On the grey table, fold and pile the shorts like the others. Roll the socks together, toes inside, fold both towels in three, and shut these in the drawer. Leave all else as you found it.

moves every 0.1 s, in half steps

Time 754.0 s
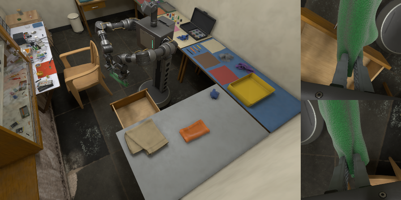C556 R399781524500600501432501427011e382689577 L437781491501600500568499574011e485683465

B559500498
B554500498
B547500498
B539500499
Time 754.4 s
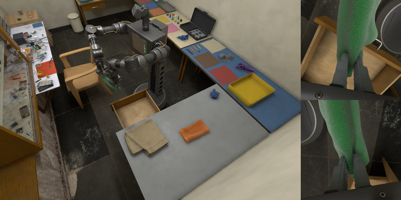C556 R379781507501600501432501427011e364689562 L417781473501600500568499573011e466683449

B529500499
B517500499
B506500501
B501500508
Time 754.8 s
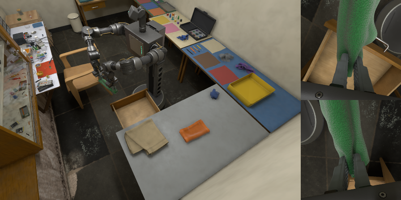C556 R374782503501600501431501427011e358689557 L412781469501600500568499573011e459683443

B502500519
B505500530
R498502493 L500504492 B507500539
R498502493 B509500548
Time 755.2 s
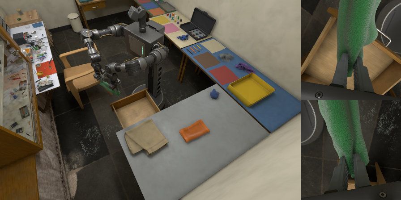C556 R379781490501600501438501421011e358689545 L420781460501600500561499579011e468683440

B510500556
L504496501 B511500563
R503498500499498501500 L504498501500498500500 B511501568
R501500499 B513501574
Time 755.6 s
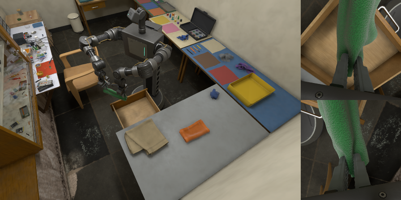C556 R394781466500600500455500411011e362689517 L441781445501600500545499589011e490683434

B514501577
L501500499 B514501579
B513501578
R503498503500496500500 L503498503500496500500 B514501578
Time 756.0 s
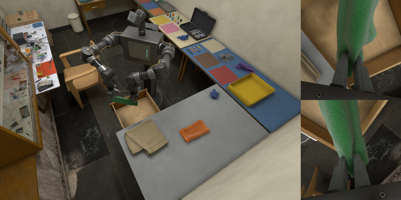C556 R418781441500600501477501403011e375689483 L468781432501600501522499598011e518683433

B514501577
R500500500 B513501573
B512501568
L500498500 B510501561
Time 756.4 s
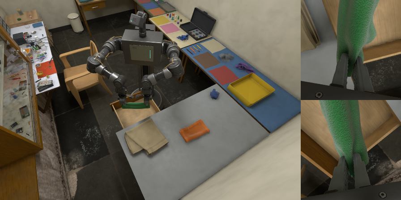C556 R444781424500600501500501400011e393689455 L495781425500600501499499600011e545683438

B509501552
B508501544
L497498500 B506500535
R496500502 L497500500 B504500526
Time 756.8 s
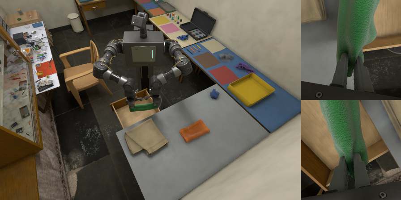C556 R461781417500600501512501401011e408689440 L511781425500600501487499599011e560683444

B503500515
R496498502 L496498502
hold
hold
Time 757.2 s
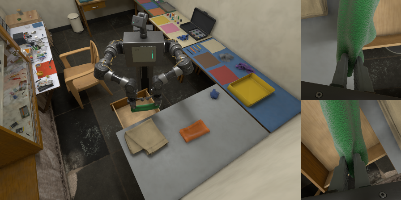C556 R463781416500600501514501401011e410689437 L513781425500600501485499599011e563683445

hold
hold
R493502499500494500500 L492502506500494500500
R481504496500490500500 L479504511500490500500
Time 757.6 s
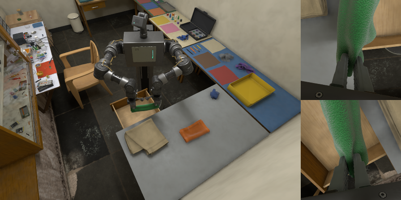C556 R462782416500600500516500401011e410689437 L512781425500600501483499599011e562683445

R469508495500484500500 L464508518500486500500
R462512494500482500500 L455512521499482501500
R460516493500480500500 L454518523499480501500
R464520491500478500500 L457520523499480501500
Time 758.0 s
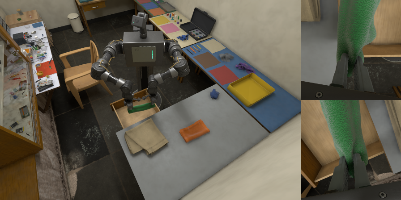C556 R454784415500600500527500404011e405690438 L503784429500600501472499596011e557686444

R469522492500480500500 L458524521500482500500
R467526494500482500500 L460526520500484500500
R467530494500486500500 L458530518500484500500
R467534494499486499500 L458534518500486500500
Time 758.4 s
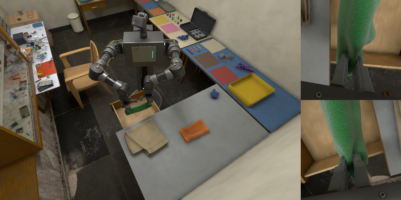C556 R448790413500600500538500407011e400692438 L495790433500600500462500592011e549691443

R470540494500486500500 L460540520500488500500
R472542495500486500500 L462542517500488500500
R479544496499488501500 L469544512499486501500
R483546498499488501500 L476546511499488501500
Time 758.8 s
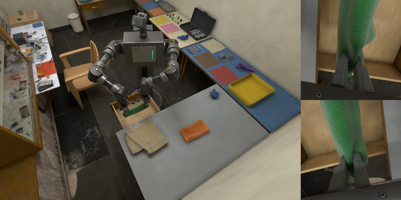C556 R443799412500600500545500411011e397697438 L487799436500600500454500589011e541699442

R490546499500490500500 L485546508500490500500
R494546500500492500500 L493546504500492500500
R499546499 L499546501
R500548500500496500500 L500548500
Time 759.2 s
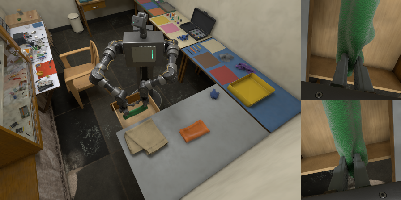C556 R442807412500600500549500413011e398704438 L486807437500600500451500587011e538707442

R501548499 L500550500
R500550500 L500550500
R499552501 L501552501
R500552500 L501552501
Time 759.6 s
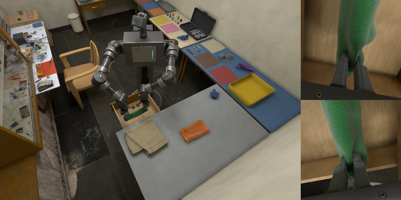C556 R442819412500600500549500413011e400711438 L486819437500600500451500587011e537714443

R500554500 L500554500
R500556500 L500554500
R500556500 L500556500
R501554501 L500554500
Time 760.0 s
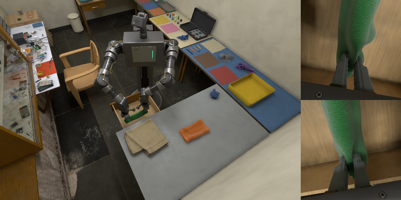C556 R442830412500600500549500413011e402719438 L486830437500600500451500587011e535723444

R500546503 L500546500e496542510
R500534500 L501534501e500538508
R500518500 L501518501
hold
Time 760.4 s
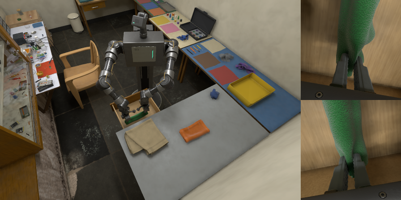C556 R442836412500600500549500413011e405725438 L486836437500600500451500587011e534730446

hold
hold
L500500500500498500500
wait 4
R500502500 L500502500
R500508500 L499506501
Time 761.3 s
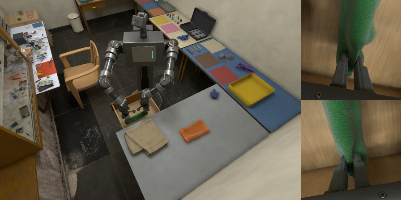C556 R442836412500600500549500413011e404725438 L486836437500600500451500587011e534730446

R499512501 L500512503
R499512501 L499512501
R499512501 L500512500
R501512501 L500512500
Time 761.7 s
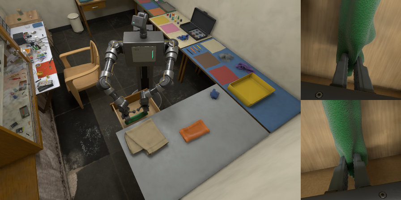C556 R442838412500600500549500413011e405727439 L486838437500600500451500587011e534732447

R500512503 L500512503
R499512501 L500512503
R499512501 L499512501e502516504
R499512501 L499512501e503520506
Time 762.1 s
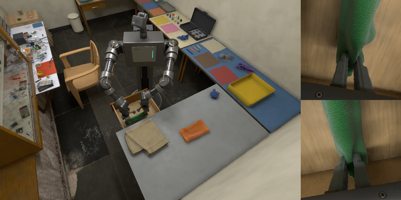C556 R442841412500600500549500413011e406729439 L486841437500600500451500587011e533734447

R499512501 L499510501
R500510500 L501512501
R500512500 L500512500
R500512503 L499512501
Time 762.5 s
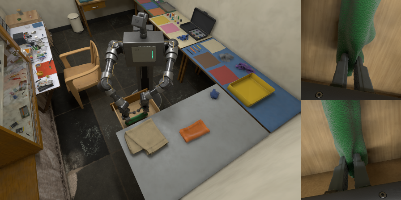C556 R441843412500600500549500413011e406731439 L486844437500600500451500587011e533737448

R500512503 L499512501e500516506
R500510500 L501512501
R501512499 L503512500
R501512499 L501510499
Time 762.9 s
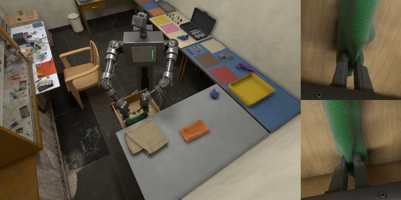C556 R441846412500600500549500413011e407733440 L486846437500600500451500587011e533740449

R501512499 L501512499
R501512499 L501512499
R501512499 L501512499
R501512499 L501512499
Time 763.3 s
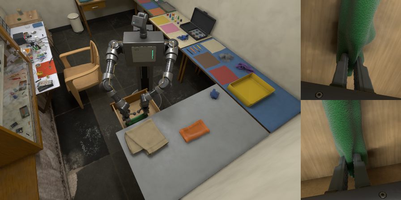C556 R442848412500600500549500413011e409735440 L486848437500600500451500587011e532741450

R500510497 L501512499
R501512499 L500512497
R501512499 L500512497
R501512499 L501512499e502516507
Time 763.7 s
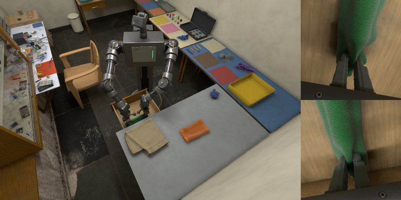C556 R442851412500600500549500413011e410737441 L486851436500600500451500587011e531743451

R501512499 L503512500e504518507
R500512500 L501512499e502516507
R499512499 L500510497e499514507
R500510497 L501510499
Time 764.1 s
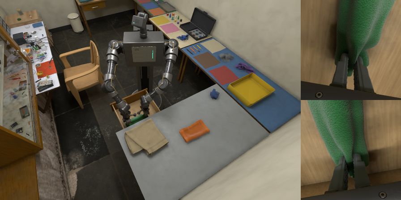C556 R442853411500600500549500413011e412739441 L486853436500600500451500587011e532746452

R503510497 L503512497
R503510497 L503512497
R503510497 L503510497
R500508497
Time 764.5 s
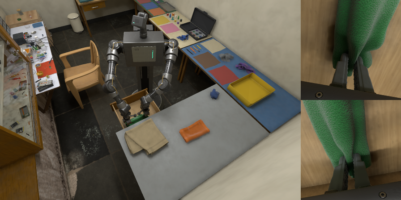C556 R442855411500600500549500413011e413741442 L487855436500600500451500587011e531748453

L501504499
hold
L500502500
hold
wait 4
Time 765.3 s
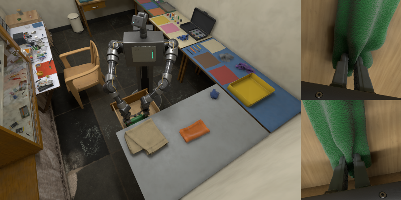C556 R443856411500600500549500413011e414741442 L487856436500600500451500587011e531748454

R499506499500500500540 L501504499500500500540
R499508499500500500540 L501508499500500500540
R500510500500500500540 L500510500500500500540
R500510500500500500533 L499510501500500500537
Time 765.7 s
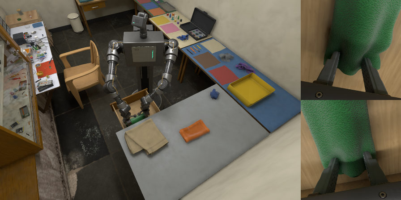C556 R442857411500600500549500413043e414742442 L487857435500600500451500587040e531749454

R500508500 L500508500
R500506500 L500506500
R500504500 L500504500
R500504500
hold
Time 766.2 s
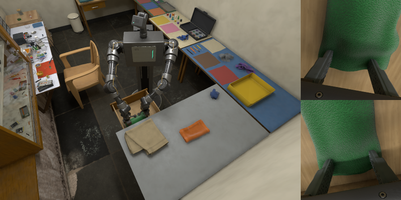C556 R442858411501600500549500413062e415743443 L487858436500600500451500587062e530749454

hold
hold
R499496501 L500496500
R500490503 L499488501
R500482503 L499480501
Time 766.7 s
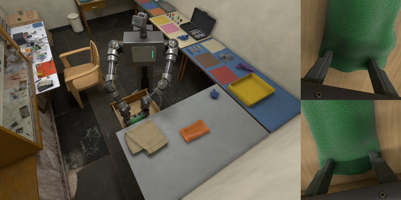C556 R442857411501600500549500413062e414742443 L487857436500600500451500587062e531749454

R497474503 L500474503
R497466503 L500468503
R499460501 L499462501
R500460503 L499460501
